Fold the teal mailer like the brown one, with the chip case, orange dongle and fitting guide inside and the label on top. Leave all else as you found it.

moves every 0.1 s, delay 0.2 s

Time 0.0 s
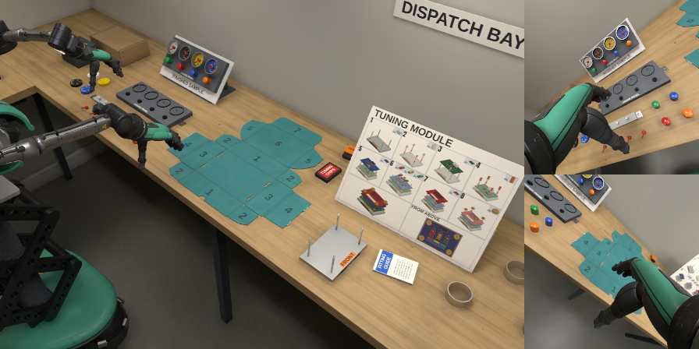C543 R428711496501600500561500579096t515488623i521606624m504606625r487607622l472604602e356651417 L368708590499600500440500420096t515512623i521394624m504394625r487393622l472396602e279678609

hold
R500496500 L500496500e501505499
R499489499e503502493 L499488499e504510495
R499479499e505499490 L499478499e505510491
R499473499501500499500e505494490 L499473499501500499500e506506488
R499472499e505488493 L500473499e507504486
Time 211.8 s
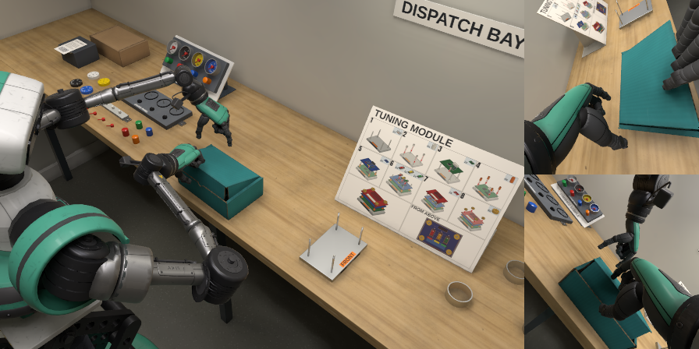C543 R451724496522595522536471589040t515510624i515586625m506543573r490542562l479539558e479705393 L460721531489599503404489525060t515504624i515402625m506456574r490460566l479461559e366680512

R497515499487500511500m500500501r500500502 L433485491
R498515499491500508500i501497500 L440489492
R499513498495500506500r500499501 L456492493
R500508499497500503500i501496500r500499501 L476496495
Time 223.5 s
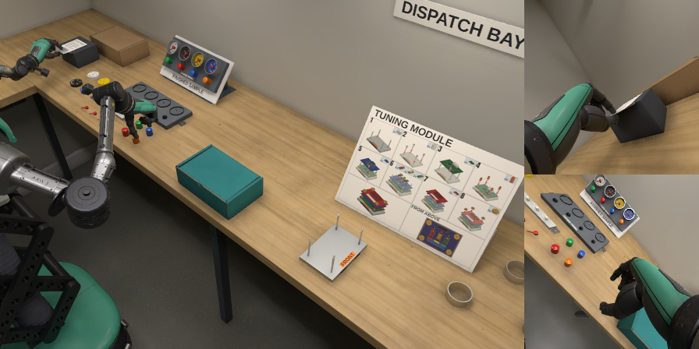C543 R410716534501600501547499588032t515515624i515579625m506544574r490540566l478539560e403690429 L288734691528554579481584449000t515458624i516443625m506456573r491460565l478461559e221685588

L500479500m500500497r500500497
L500476500m500500497l500500498
L499476500i502511496m500500497r500500497l500500498
L500476500m500500497l500500498
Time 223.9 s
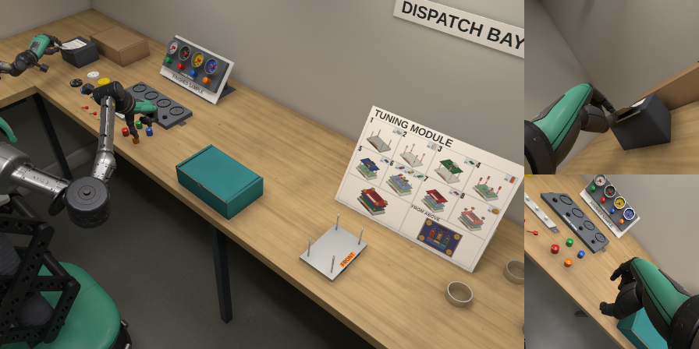C543 R410716534501600501547499588032t515515624i515579625m506544574r490540566l478539560e403690430 L289726692528554579481584449000t516456623i516445625m507456569r491460561l479460555e218682587

L500474500
L501470498m500500497r499499498l500499498
L504469492500501500500
L513474478500505500500
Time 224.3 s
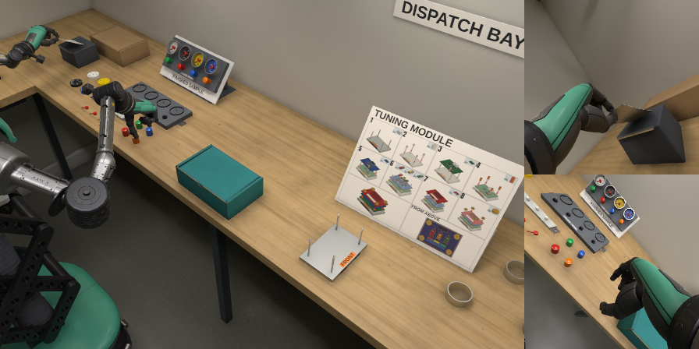C543 R410716534501600501547499588032t515515624i515579625m506544574r490540566l478539560e403690429 L289716691528554579481584449000t516456623i516445625m507456566r491460559l479460553e215678586

L523481464499509501500m500499498r500499498l500499499
L531488453498511501500
L535491447498512501500
L537493444498513502500
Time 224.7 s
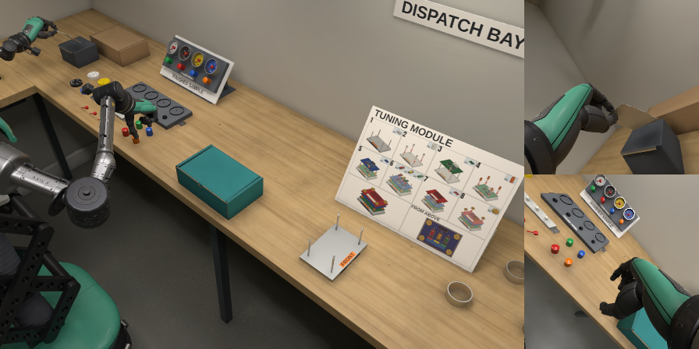C543 R410716534501600501547499588032t515515624i515579625m506544574r490540566l478539560e403690430 L297707679535555575476583450000t516456623i516445625m507455563r490459557l478459552e209673582

L538493444498514502500r500498499
L538494444497514502500
L538494445497514501500
L538493445498514501500
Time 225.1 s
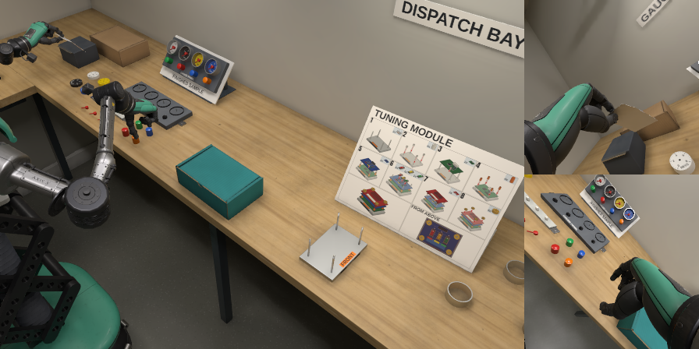C543 R410716534501600501547499588032t515515624i515579625m506544574r490540566l478539560e403690430 L310705659545558568466581453000t516456623i516445625m507455563r490458556l478459551e206670580

L538493445498514501500
L537493445498514502500
L537493445497513502500
L538493445497513502500
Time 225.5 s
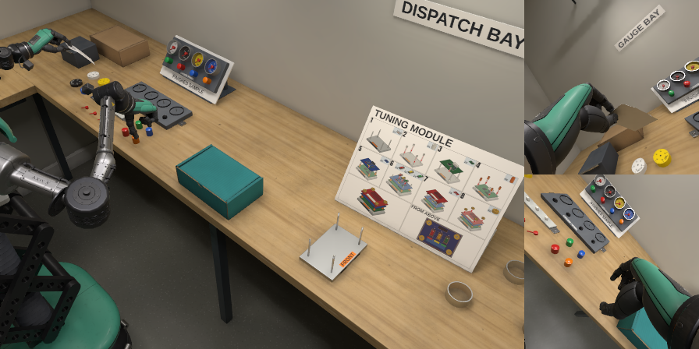C543 R410716534501600501547499588032t515515624i515579625m506544574r490540566l478539560e403690430 L325703636556561556456579457000t516456623i517445625m507455563r490457556l478459551e207671581

L536493448498513501500e514508511
L529494458499511501500e514506510
L520495471499508501500e512502508
L510498485e506503504
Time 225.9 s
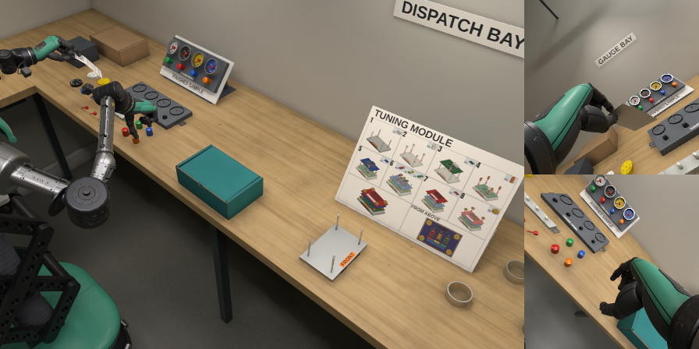C543 R410716534501600501547499588032t515515624i515579625m506544574r490540566l478539560e403689429 L340700614563564544447577464000t516456623i517445625m507455563r490457556l478459551e213674585

hold
hold
hold
hold
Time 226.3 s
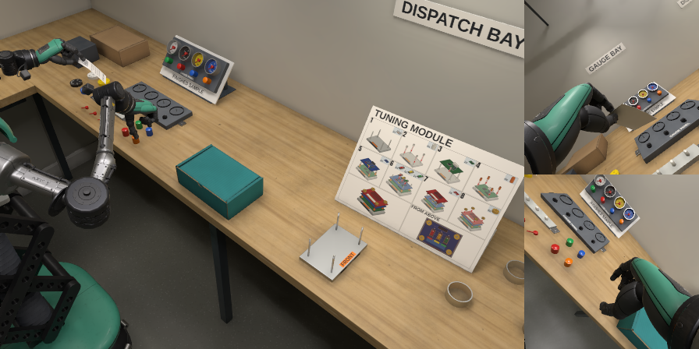C543 R410716534501600501547499588032t515515624i515579625m506544574r490540566l478539560e403690430 L344699608564565540445576466000t516456623i517445625m507455563r490457556l478459551e214675586

B500498500
B500492500
B500485500
L502500498500500500500 B500477500
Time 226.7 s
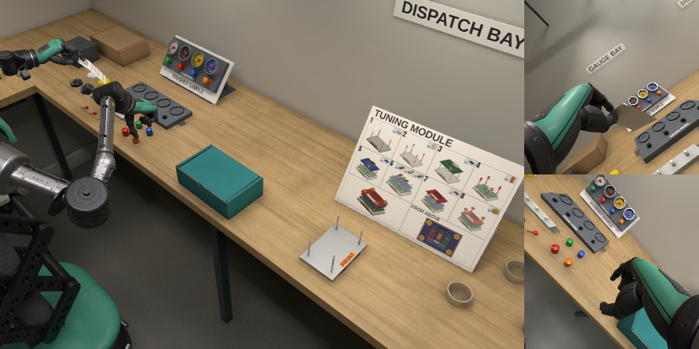C543 R410716534501600500547499588032t515515624i515579625m506544574r490540566l478539560e404690429 L344699608565565540445576466000t516456623i517445625m507455563r490457556l478459551e215675585

B501470500
B501462500
B501456500
L501499499 B501451499
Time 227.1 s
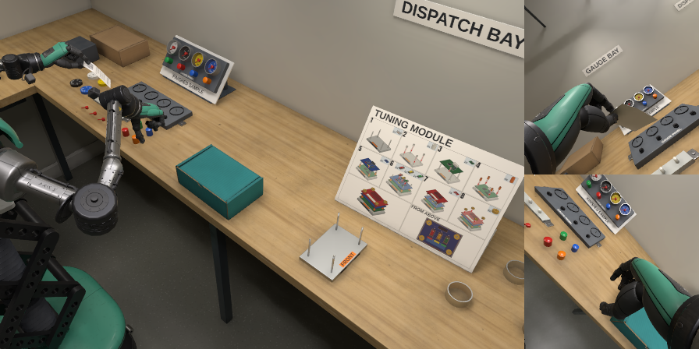C543 R418716526501600501547499588032t515515624i515579625m506544574r490540566l478539560e412690421 L353699600565565540445576466000t516456623i517445625m507455563r490457556l478459551e224675578

B501447499
B501442499
B501439500
B501436500
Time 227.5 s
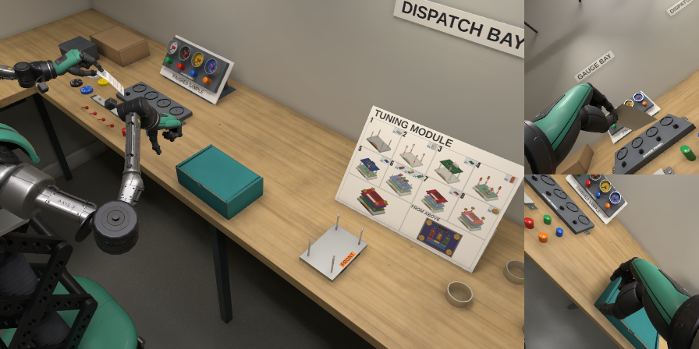C543 R434716512501600501547499588032t515515624i515579625m506544574r490540566l478539560e428690407 L369699586565565540445576466000t516456623i517445625m507455563r490457556l478459551e239675564

B501435500
B501434499
B501435499
Lt502491497i502511496 B501435499
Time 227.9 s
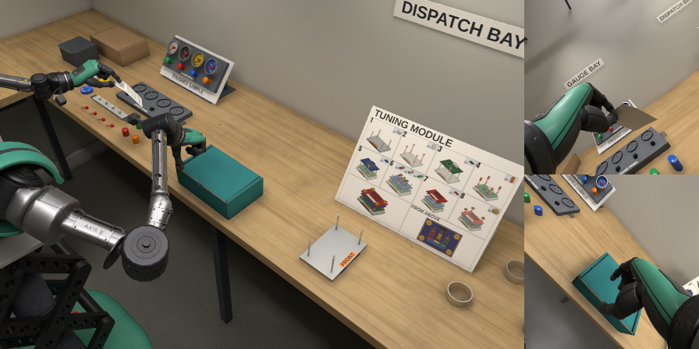C543 R454716494501600501547499588032t515515624i515579625m506544574r490540566l478539560e447690389 L388699568565565540445576466000t516456623i517445625m507455563r490457556l478459551e259675546

B501437500
B501441500
B501445500
B501449499
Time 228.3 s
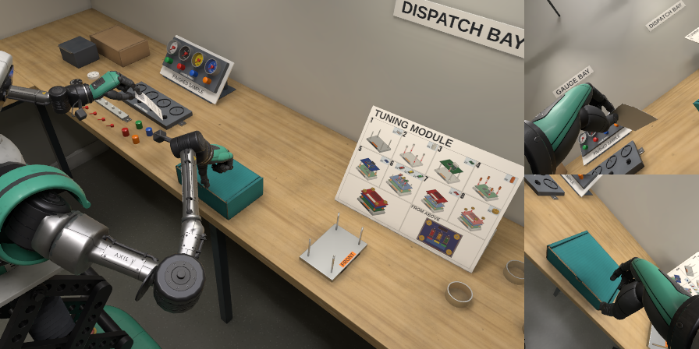C543 R473716477501600501547499588032t515515624i515579625m506544574r490540566l478539560e466690372 L407699551565565540445576466000t516456623i517445625m507455563r490457556l478459551e278675529

Li502512495 B501454499
B501461500
B500467500
B500474500
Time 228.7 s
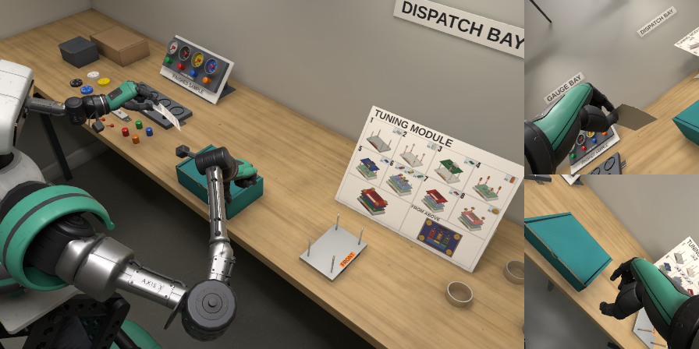C543 R488717463501600501548499588032t515515624i515579625m506544574r490540566l478539560e479690359 L423699537565565540445576466000t516456623i518446625m507455563r490457556l478459551e292675517

B500481500
B501489500
hold
hold
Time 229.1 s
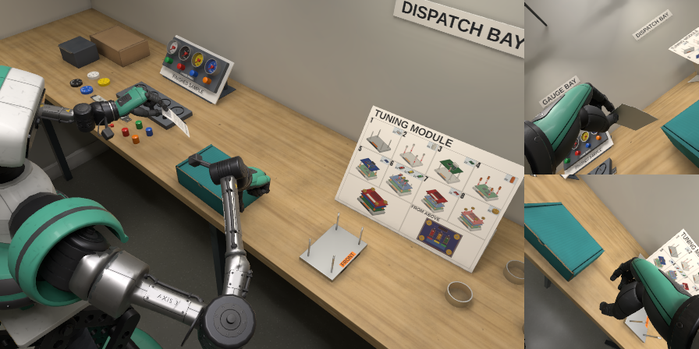C543 R493716458501600501548499588032t515515624i515579625m506544574r490540566l478539560e486690354 L428699532565565540445576466000t517456623i518446625m507455563r490457556l478459551e298675511

hold
hold
hold
hold
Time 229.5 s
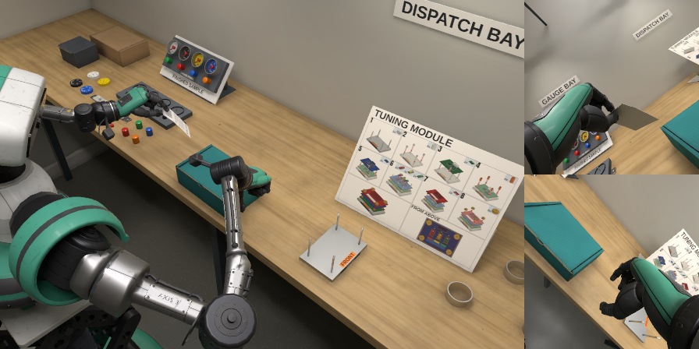C543 R493716459501600501548499588032t515515624i515579625m506544574r490540566l478539560e486690354 L427699533565565540445576466000t517456623i518446625m507455563r490457556l478459551e298675511

hold
hold
R502499507500491500500t500502500i500499500 L509502491501496499500
R504499514500481500500t500504500i500497500 L521505479503491497500
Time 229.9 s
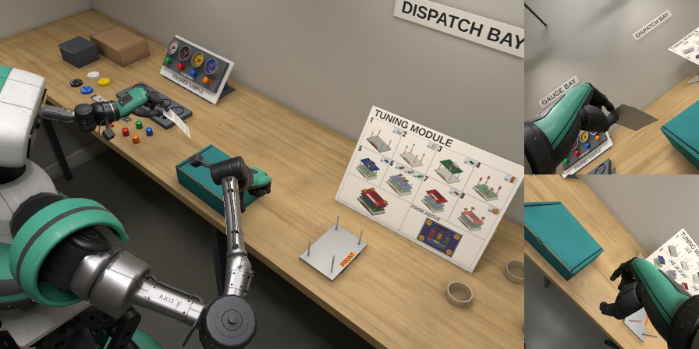C543 R493716458501600501548499588032t515515624i515579625m506544574r490540566l478539560e486690354 L428699533565565540445576466000t517456623i518446625m507455563r490457556l478459551e298675511

R508499524500470500500t501512499i501489499m500500498r500501498l500500498 L536509465504486496500
R511499530500463500500t500502500i500499500m500500499r500500499l501500500 L545512458505482495500e584552518
R512497533500458500500t500499500i500501500m500500501 L549512454506479495500e602556506
R512497533500457500500i499504501m500500501r500500501l500500501 L549513452506478495500e607553488
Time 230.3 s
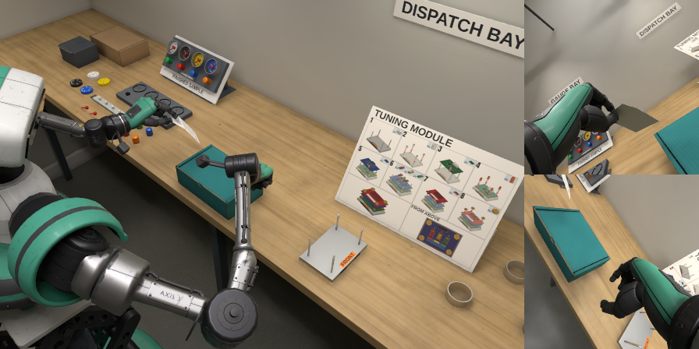C543 R496716467501600500513500599021t516522624i516572625m506544573r490540565l479539559e487692362 L439702521560560553455580461000t517456623i518446625m507455563r490457556l478459551e319689518

R511497533501457499500 L548513453506479495500t503491496i501512495e603544472
R511498532501458499500 L546515454506480494500e594534460
R508498525501467499500 L535520465507486494500e565525461
R505499516501479499500 L521526480508492495500e530524468
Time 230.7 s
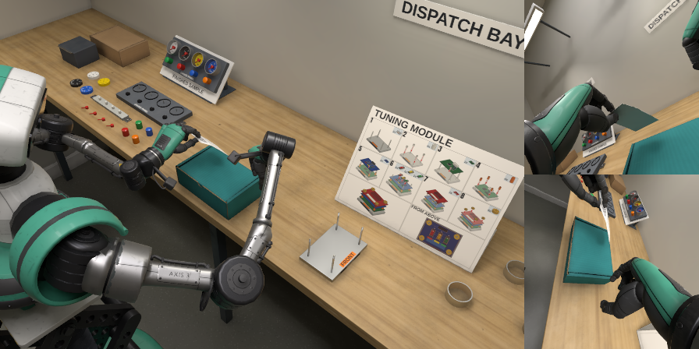C543 R500715480501600500455501589027t515518624i515577626m506544574r490540566l478539560e488691385 L458707504545550574473587458000t517456623i517446625m507455563r490457556l478459551e360707509

R497501513500491499500 L507528492506497497500e506520479
R487503516 L499526496
R476504525 L497522497
R469508533500500500500 L496522497498500501500
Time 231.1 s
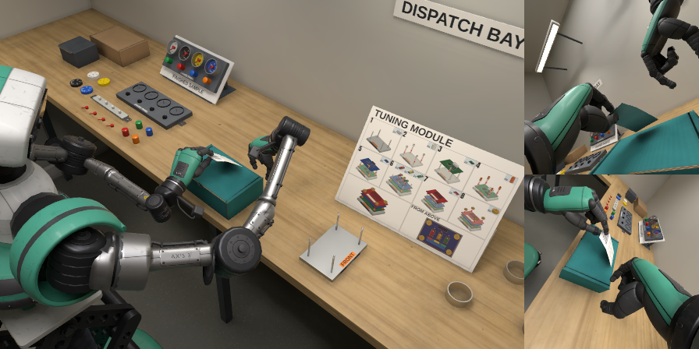C543 R499715487501600500438501579027t515518624i515576626m506544574r490540566l478539560e486689396 L463717498542542581480591463000t517456623i517446625m507455563r490457556l478459551e367715499

R465509539 L497521496494500503500
R464509540 L496519497491500504500
R469507533 L497514498492500504500
R476505525 L498509499494500503500
